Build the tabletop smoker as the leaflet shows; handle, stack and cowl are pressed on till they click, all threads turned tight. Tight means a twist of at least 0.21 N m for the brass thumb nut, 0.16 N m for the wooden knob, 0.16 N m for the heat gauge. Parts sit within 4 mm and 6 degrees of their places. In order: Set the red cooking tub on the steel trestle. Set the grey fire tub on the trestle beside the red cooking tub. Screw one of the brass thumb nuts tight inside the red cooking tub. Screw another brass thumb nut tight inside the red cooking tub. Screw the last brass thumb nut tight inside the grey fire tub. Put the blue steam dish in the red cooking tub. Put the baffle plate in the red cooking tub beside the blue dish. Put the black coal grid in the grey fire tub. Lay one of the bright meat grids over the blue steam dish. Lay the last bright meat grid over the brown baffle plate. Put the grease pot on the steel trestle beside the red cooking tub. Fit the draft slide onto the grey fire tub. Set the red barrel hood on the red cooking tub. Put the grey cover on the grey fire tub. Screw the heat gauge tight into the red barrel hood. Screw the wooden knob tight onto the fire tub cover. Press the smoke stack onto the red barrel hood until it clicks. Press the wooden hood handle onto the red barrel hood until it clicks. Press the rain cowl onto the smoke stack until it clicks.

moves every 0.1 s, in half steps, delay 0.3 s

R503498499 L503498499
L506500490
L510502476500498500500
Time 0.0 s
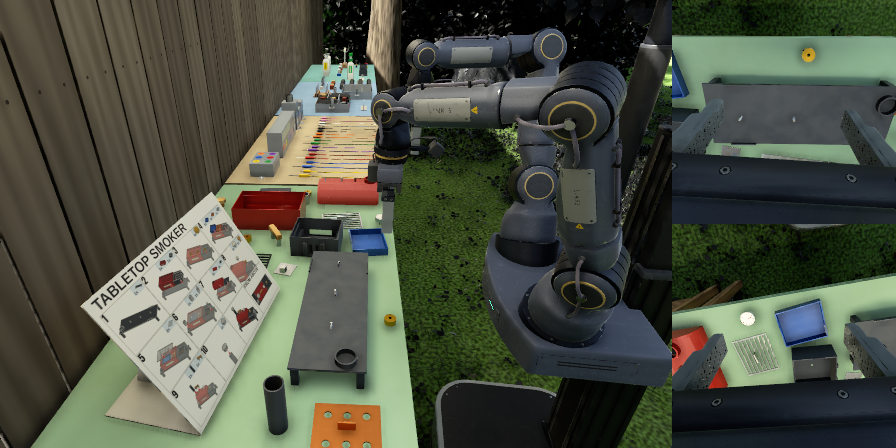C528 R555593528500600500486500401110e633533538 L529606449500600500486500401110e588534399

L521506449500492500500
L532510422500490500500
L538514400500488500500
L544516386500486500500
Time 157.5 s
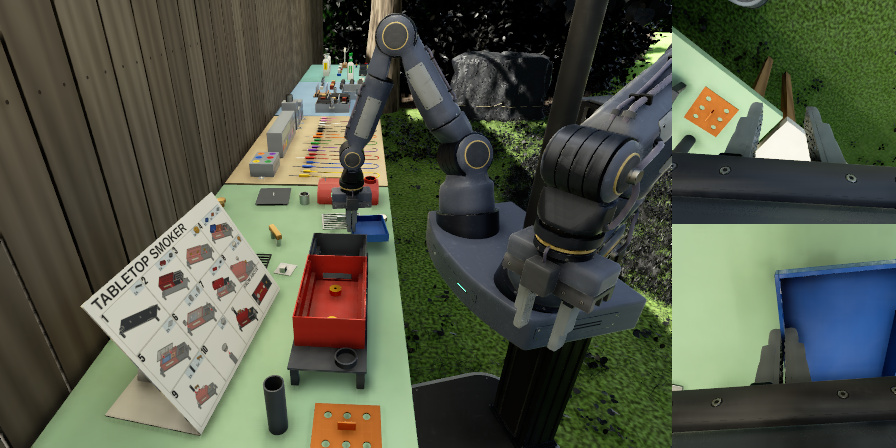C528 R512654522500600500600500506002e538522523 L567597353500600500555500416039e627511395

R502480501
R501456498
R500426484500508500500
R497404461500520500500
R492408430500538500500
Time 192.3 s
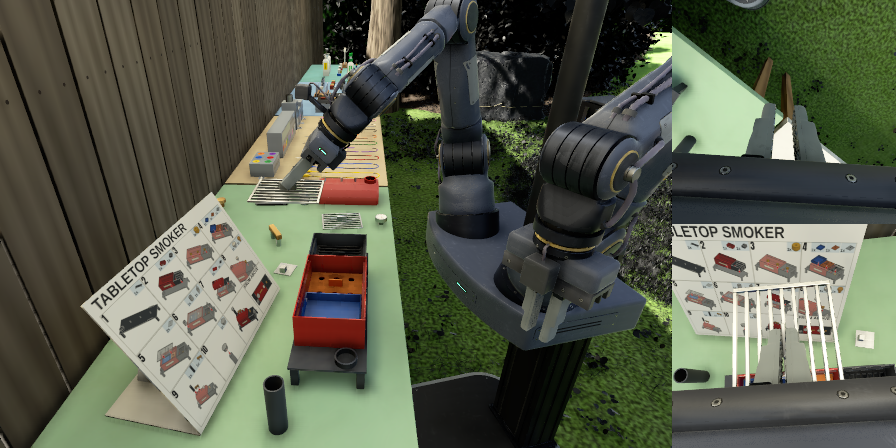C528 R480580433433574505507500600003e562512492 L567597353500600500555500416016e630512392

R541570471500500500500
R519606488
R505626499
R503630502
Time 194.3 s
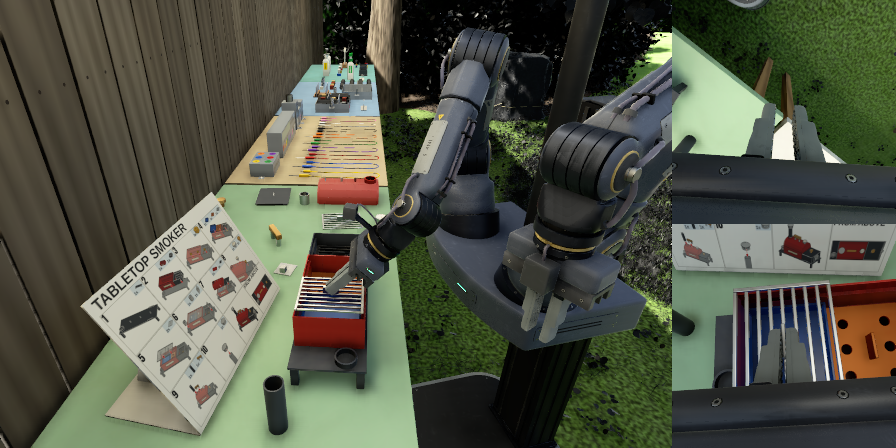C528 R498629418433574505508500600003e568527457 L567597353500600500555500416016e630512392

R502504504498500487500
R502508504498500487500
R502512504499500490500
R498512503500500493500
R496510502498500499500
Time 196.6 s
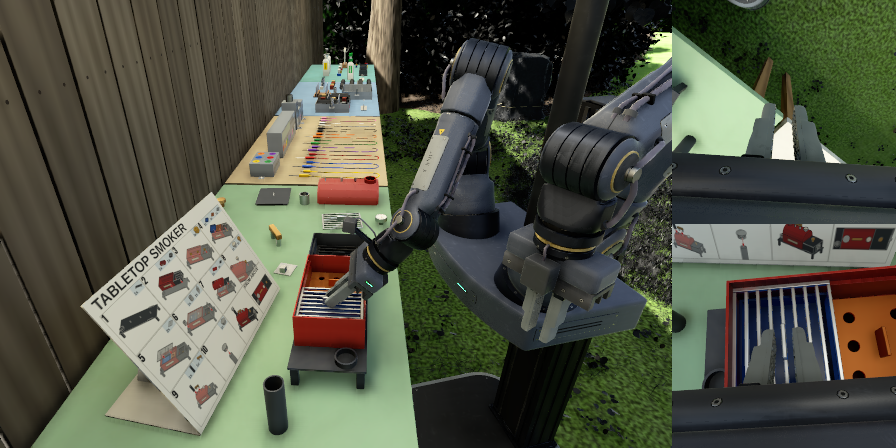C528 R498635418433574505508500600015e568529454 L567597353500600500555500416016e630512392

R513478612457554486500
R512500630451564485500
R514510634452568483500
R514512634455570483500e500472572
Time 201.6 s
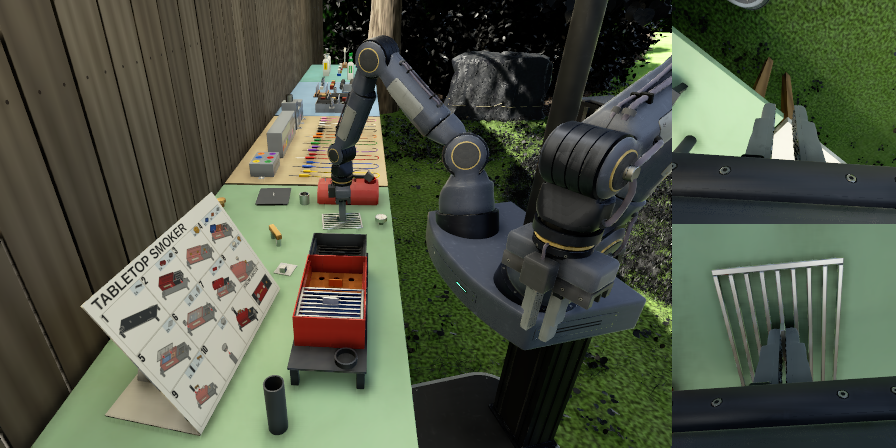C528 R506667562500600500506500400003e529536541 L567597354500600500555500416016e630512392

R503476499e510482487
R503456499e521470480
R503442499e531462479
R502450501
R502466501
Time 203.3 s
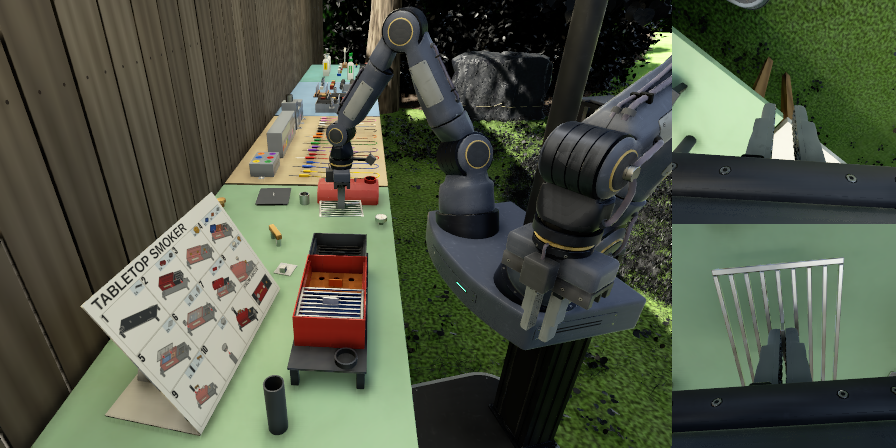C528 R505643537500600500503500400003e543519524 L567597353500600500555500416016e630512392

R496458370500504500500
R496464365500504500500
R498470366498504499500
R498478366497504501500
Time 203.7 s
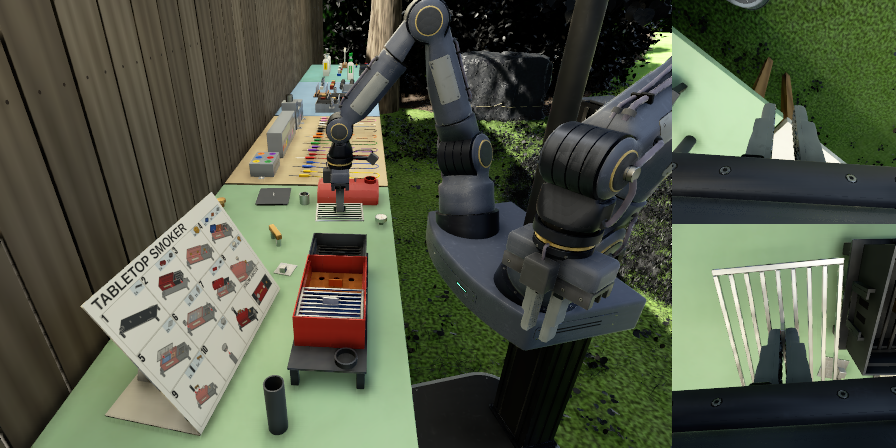C528 R504631506500600500499500400003e554513508 L567597353500600500555500416016e630512392

R497484368499504502500
R495488367500504500500
R496494365498504499500
R496500372497504501500e500526421
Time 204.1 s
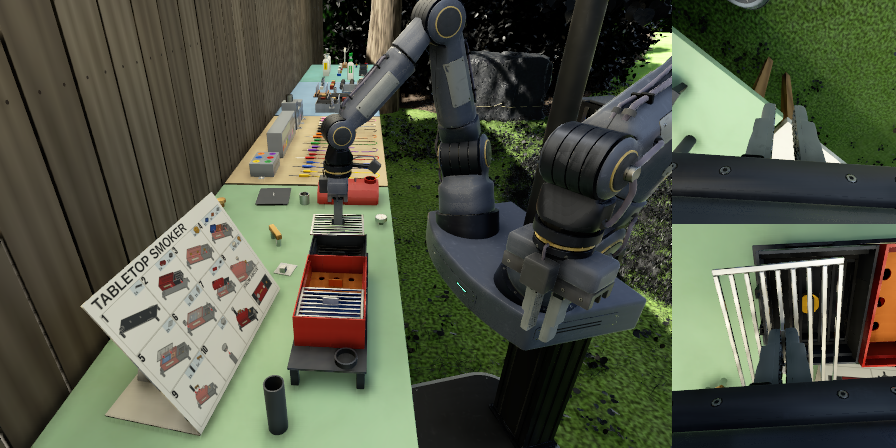C528 R503627480500600500497500400003e556513498 L567597353500600500555500416016e630512392

R498506392497504501500e500528428
R499516430
R498524471
R499518495
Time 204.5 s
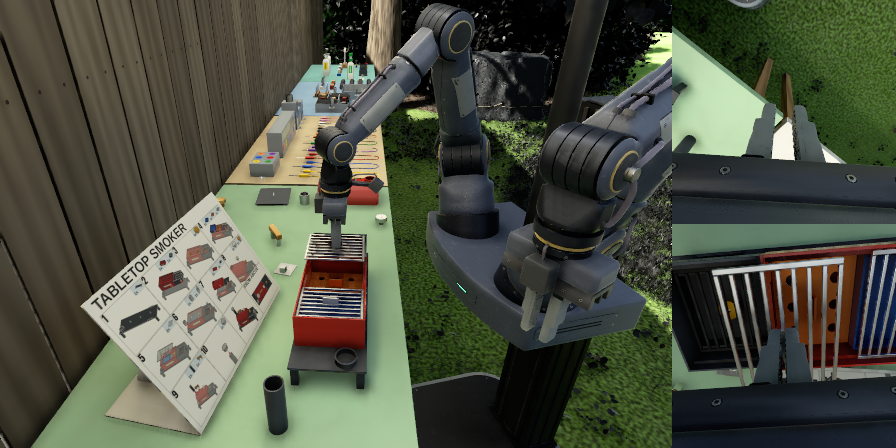C528 R501626452500600500493500400003e556517480 L567597353500600500555500416016e630512392

hold
hold
hold
hold
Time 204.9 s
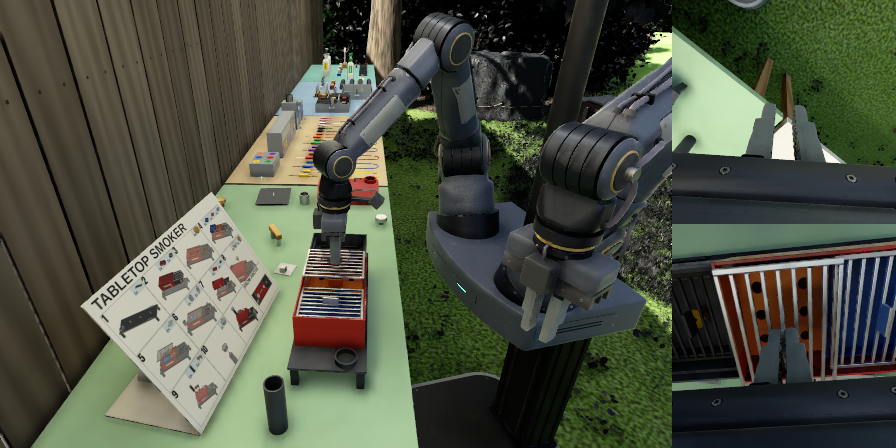C528 R501630445500600499493499400003e555521473 L567597353500600500555500416016e630512392

hold
R500498504
hold
hold
R502498504
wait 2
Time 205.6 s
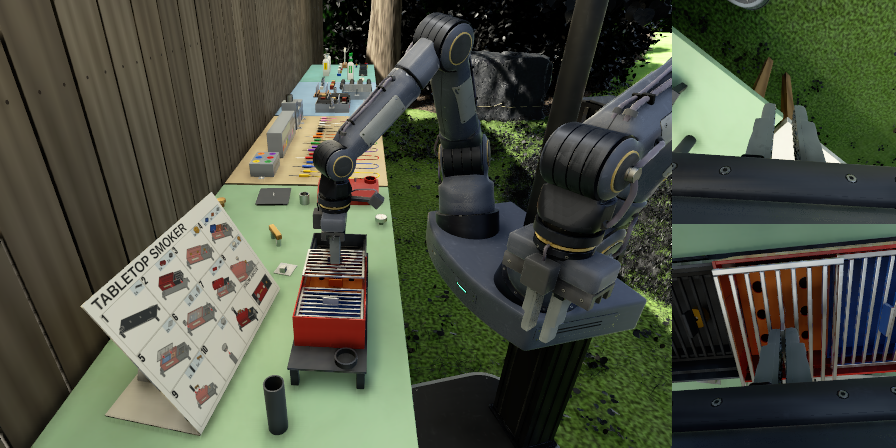C528 R501630445500600499493499400003e555521473 L567597353500600500555500416016e630512392

R501504503502500508500
R499508502503500515500
R502510501501502514500
R502512501500500512500
R503512502
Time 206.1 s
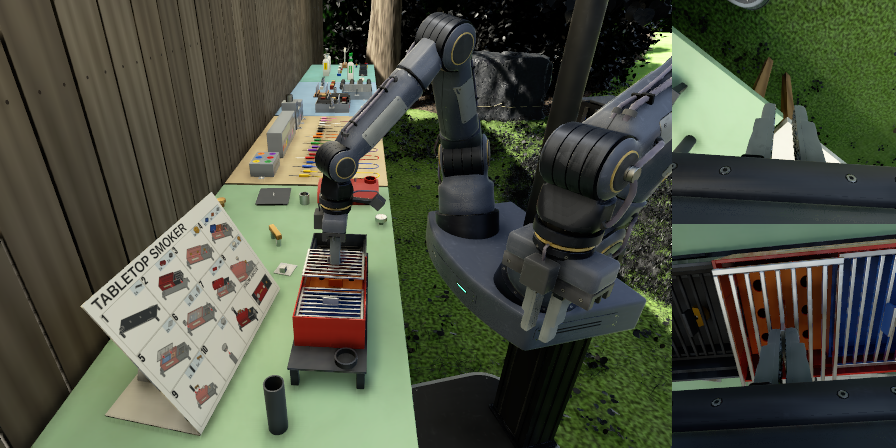C528 R501631445496600500493500400003e555521472 L567597353500600500555500416016e630512392

R508510502500500500500
R507510504500500493500
R502512504498500487500
R501514503498500487500
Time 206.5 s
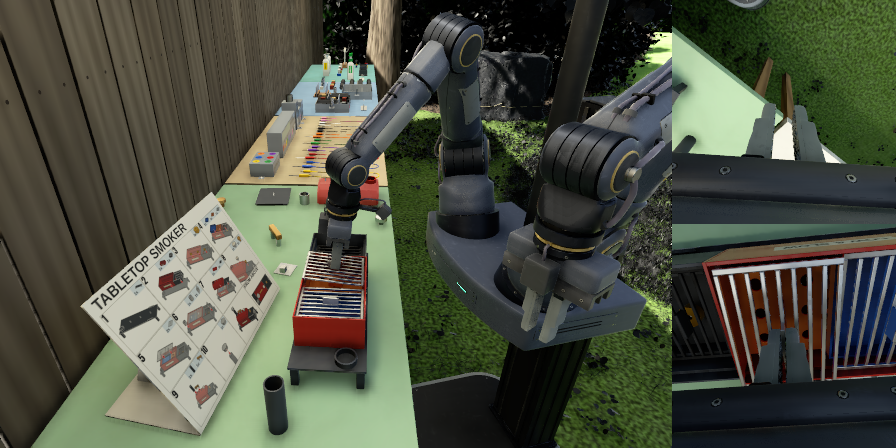C528 R501634445490599501493500400003e558522470 L567597353500600500555500416016e630512392

R499514502497500489500
R502506501499500495500
hold
hold
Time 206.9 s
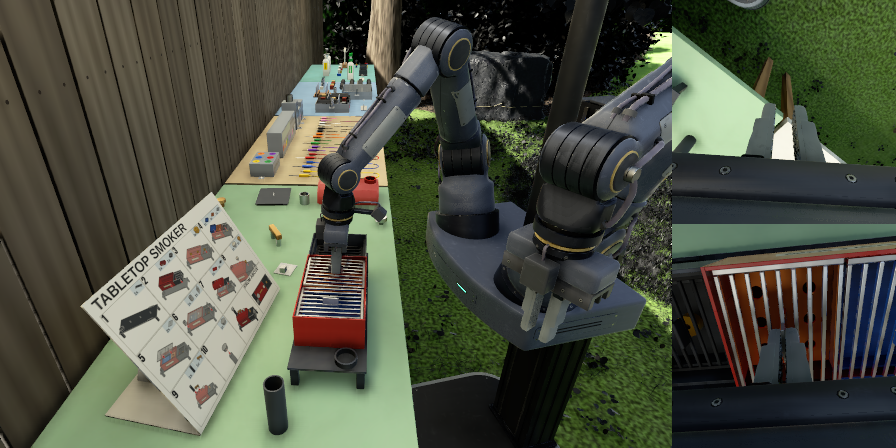C528 R501637445498600500493500400003e553523470 L567597353500600500555500416016e630512392

R501500503500500500512
hold
hold
hold
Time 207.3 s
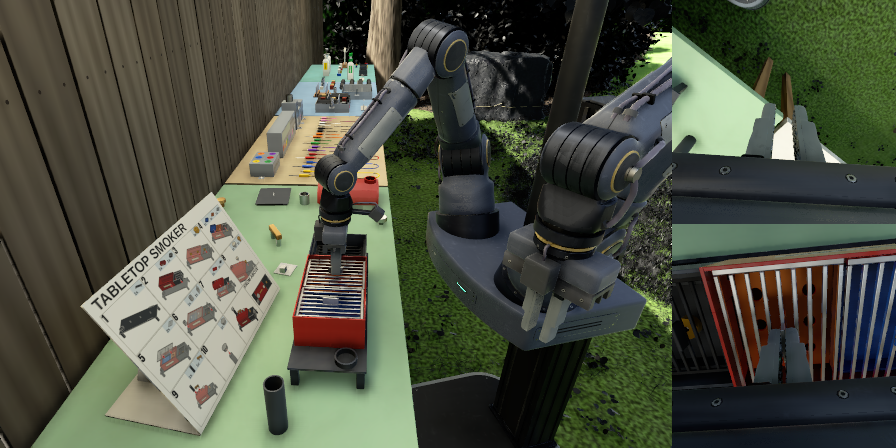C528 R501638445500600500493500400003e551524470 L567597353500600500555500416016e630512392

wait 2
R501490503
R501476503
R498460520500502500540
R492452549500506500540
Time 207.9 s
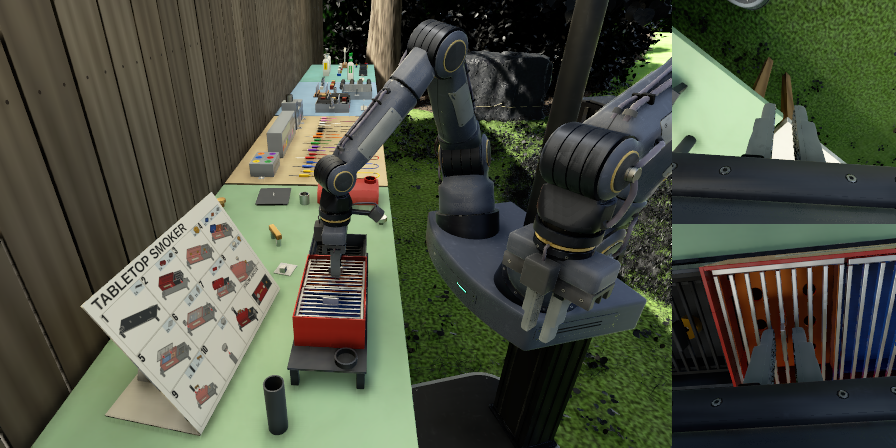C528 R501638445500600500493500400015e551524470 L567597353500600500555500416016e630512392

R486460582500510500540
R480480609500512500540
R478500624500514500540
R477510626500514500531
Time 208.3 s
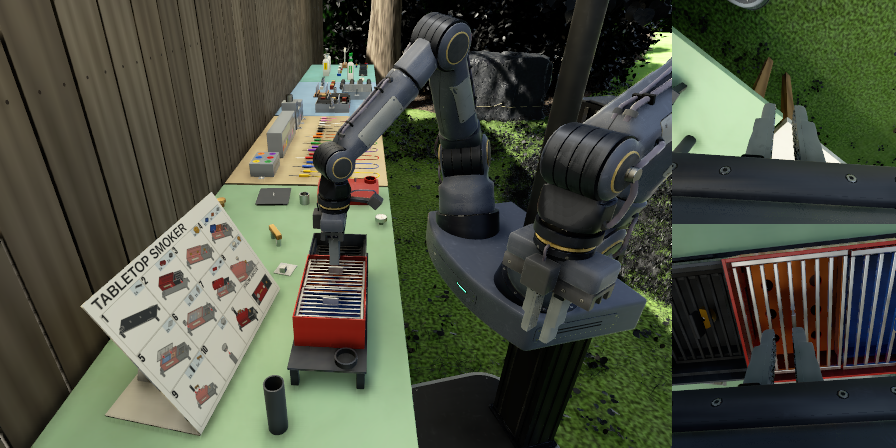C528 R500630450500600500491500400015e554520475 L567597353500600500555500416016e630512392

R478512628500514500500
R479512627500514500500e475500546
R478514628502514501500
R477514626502514501500
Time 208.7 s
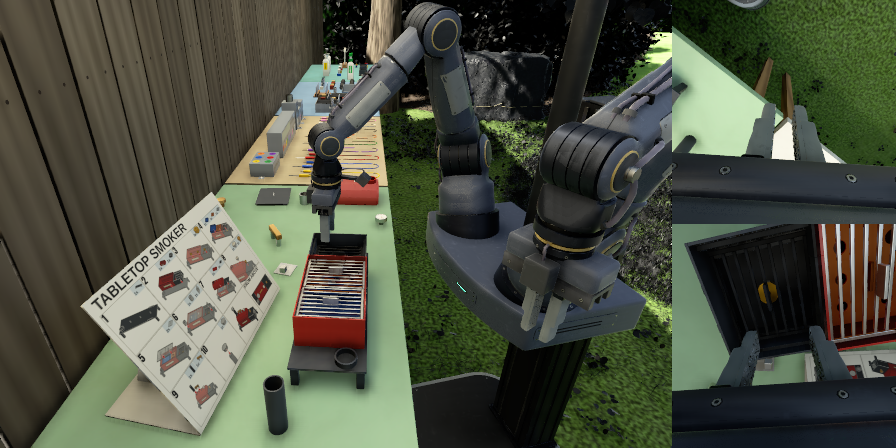C528 R495629475500600500481500402054e551517489 L567597353500600500555500416016e630512392

R477512626500514500500
R478512624500514500500
R477514626502514501500
R479514622502514501500
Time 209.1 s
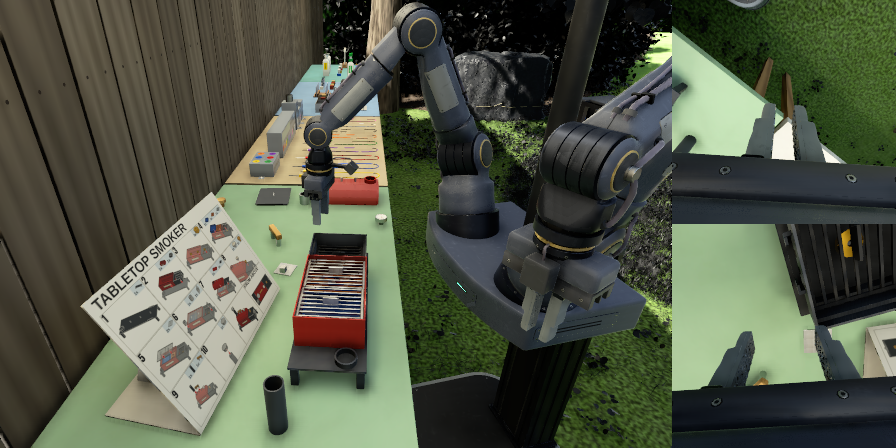C528 R490633505500600500469500405056e543518503 L567597353500600500555500416016e630512392

R477512626500514500500
R477512626500514500500
R478512624502514501500
R478512624502514501500
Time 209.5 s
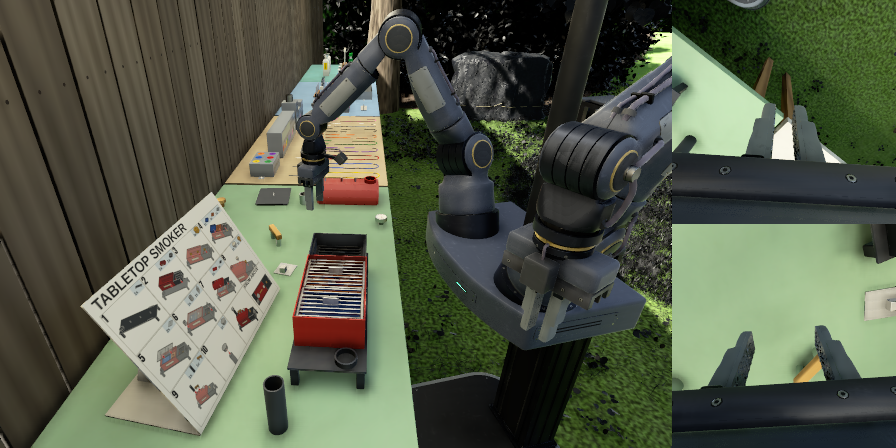C528 R485636533500600500459500409056e536523514 L567597353500600500555500416016e630512392

R479512622500514500500e460546548
R478514624499514502500e461554551
R477514621501514503500
R477516626502514501500
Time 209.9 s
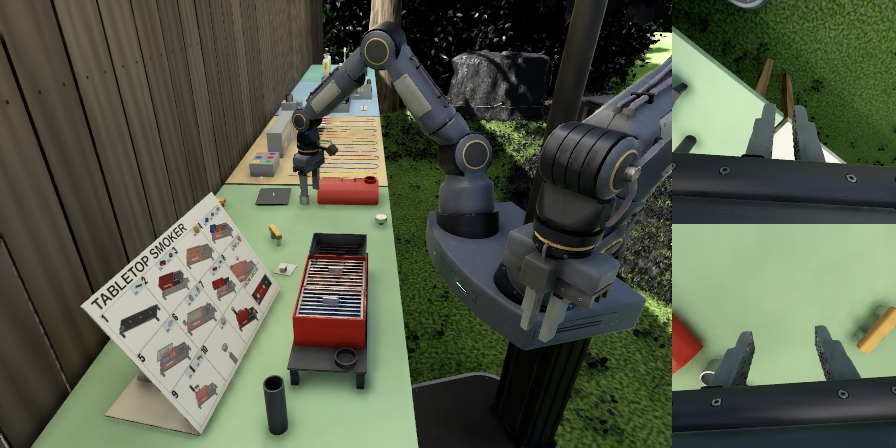C528 R480639560500600500450500414056e527532526 L567597353500600500555500416016e630512392

R480528609502512501500
R483550588502510501500
R490556557502506501500
R496546523
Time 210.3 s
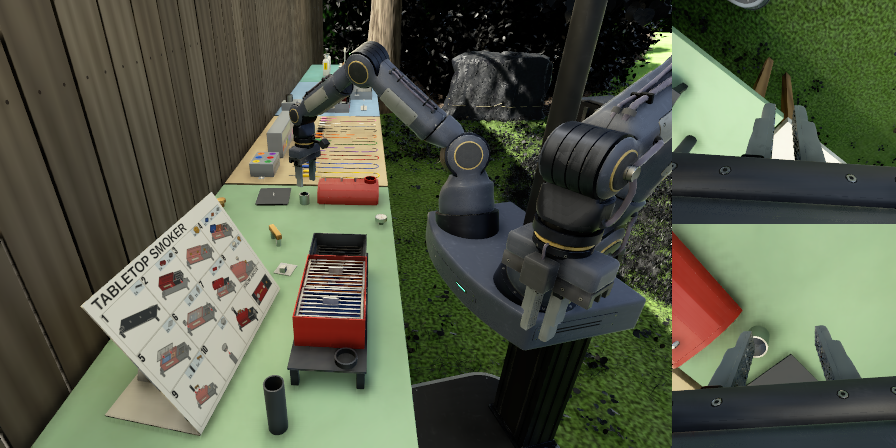C528 R475642584500600500442500419056e521542536 L567597354500600500555500416016e630512392

R500528504
hold
hold
hold
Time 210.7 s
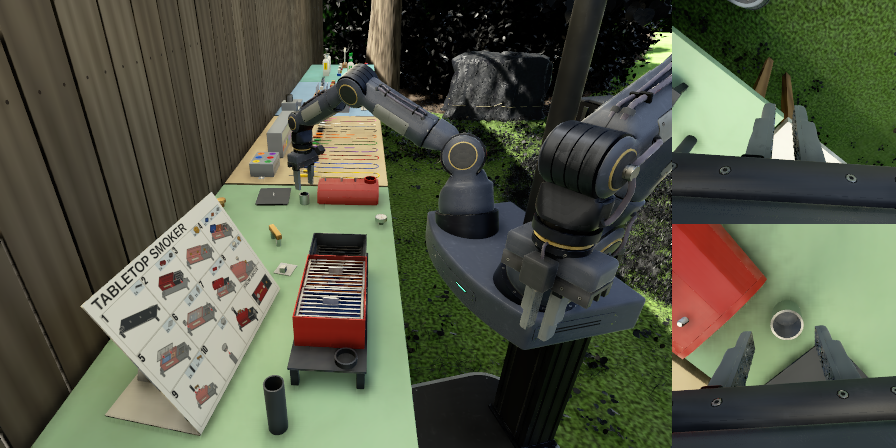C528 R473653597500600500438500421056e517556545 L567596354500600500555500416016e630512392

hold
hold
R502498497
hold
hold
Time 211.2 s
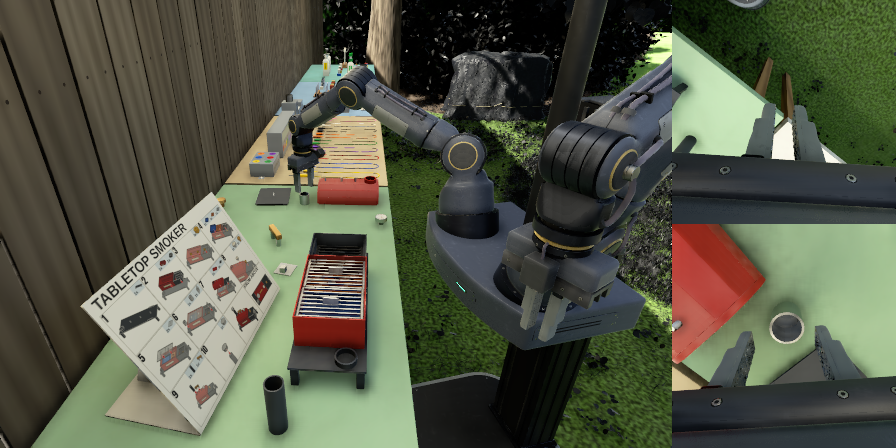C528 R473654597500600500438500421056e517556545 L567597354500600500555500416016e630512392

hold
R501510498
R502522497
R502532497
R501534498
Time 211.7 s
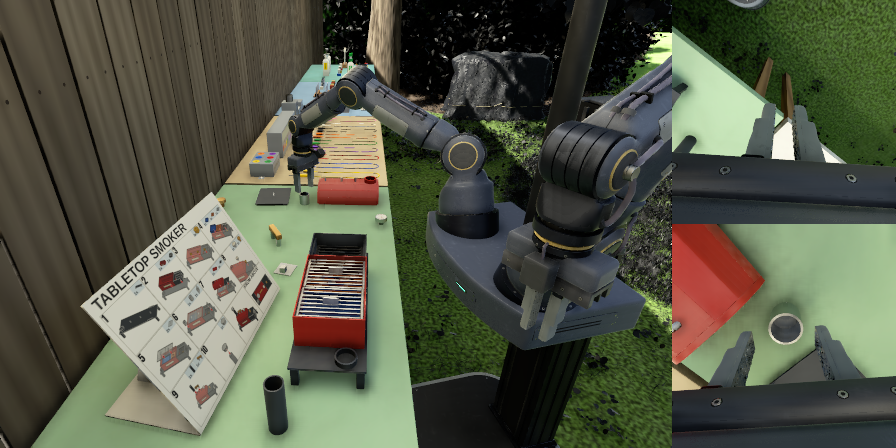C528 R473654597500600500438500421056e517556545 L567597354500600500555500416016e630512392

R500530500
R500524500
R503512499
hold
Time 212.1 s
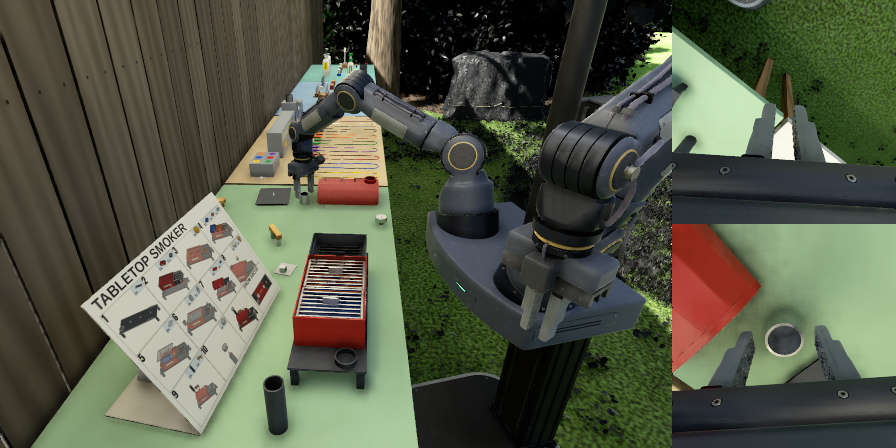C528 R472661596500600500438500421056e515560546 L567597354500600500555500416016e630512392

hold
R501498498500500500469
hold
R502498501
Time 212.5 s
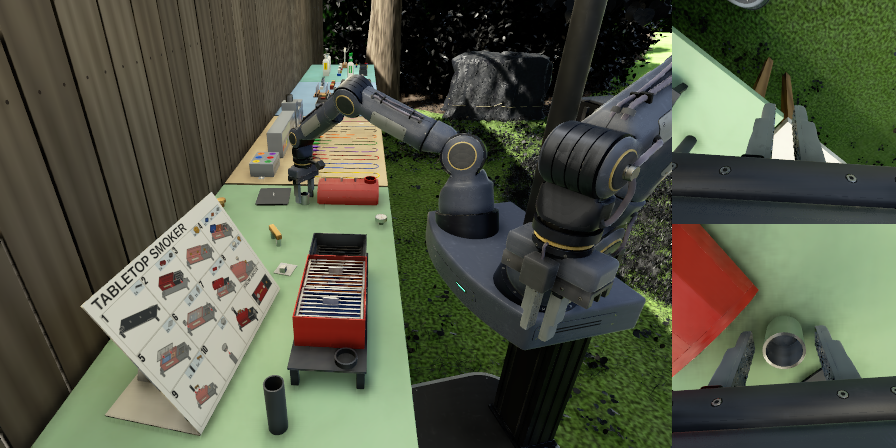C528 R472664596500600500438500421056e514562546 L567597354500600500555500416016e630512392

hold
hold
hold
R503496499
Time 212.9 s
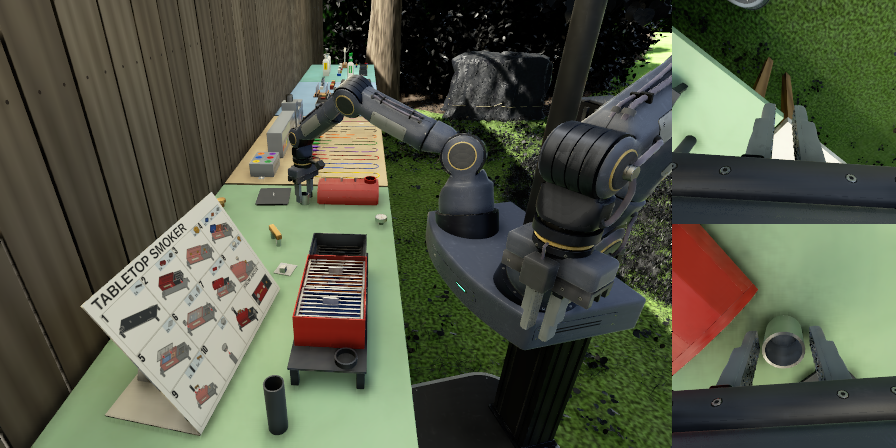C528 R472664597500600500438500421039e514562546 L567597354500600500555500416016e630512392

R503488499
R501474498
R501456498
R503444499
R503450499
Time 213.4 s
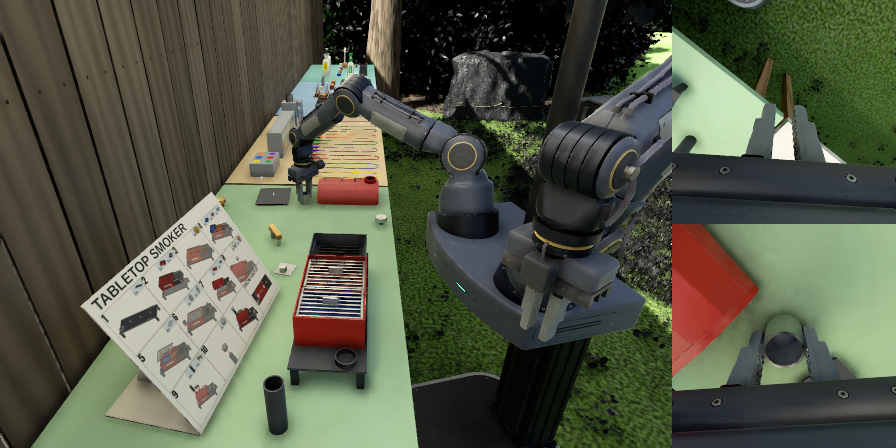C528 R472663597500600500438500421035e515561546 L567597354500600500555500416016e630512392

R503466499
R503484499
R500492500
hold
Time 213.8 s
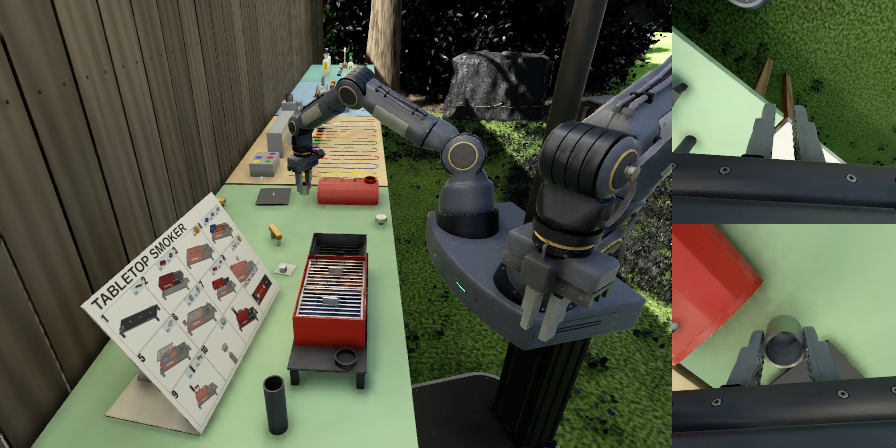C528 R472653596500600500438500421035e517555545 L567597354500600500555500416016e630512392

hold
R503482499
R503462495
R506434474500496500500
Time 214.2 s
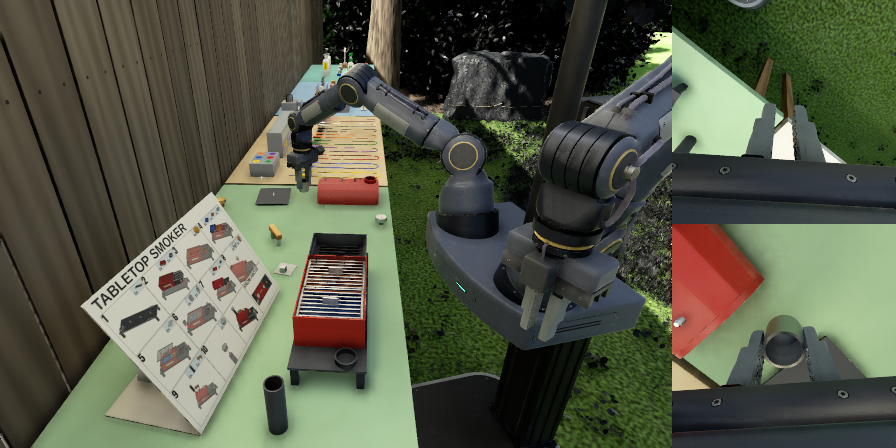C528 R472652597500600500438500421035e517555545 L567597354500600500555500416016e630512392

R512420449500488500500e523434458
R517424417500480500500
R520440391498476499500
R524458377498472499500
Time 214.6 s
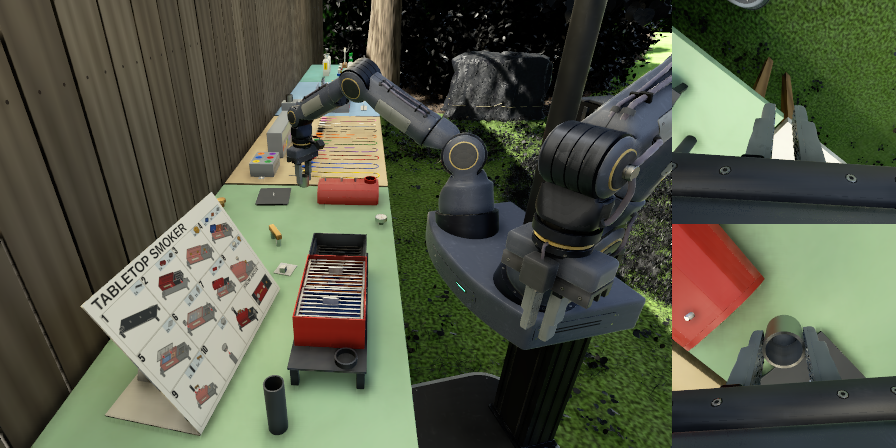C528 R473642593500600500440500420035e521545540 L567596354500600500555500416016e630512392

R525472378500470500500
R524480373500470500500
R523486374499470497500
R523490374499470497500
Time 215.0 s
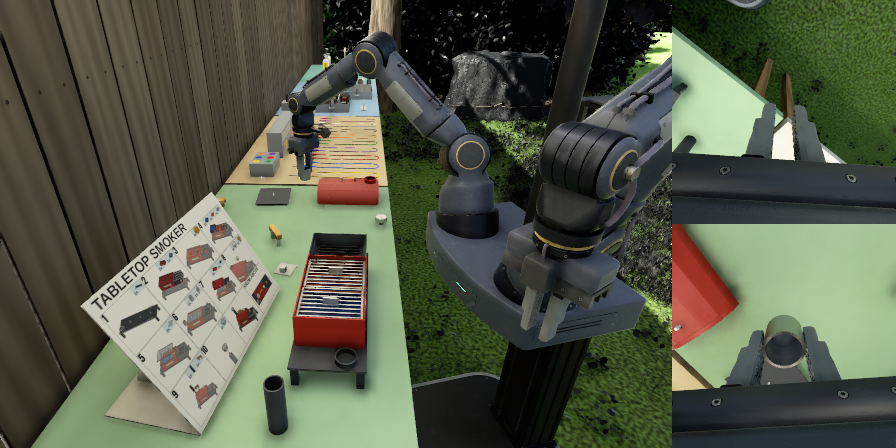C528 R476631573500600500453500412035e528532530 L567597353500600500555500417016e630512392

R523490374500470500500e535468456
R525488371500470500500e535472456
R525488371498470499500e532478461
R523490374498472499500
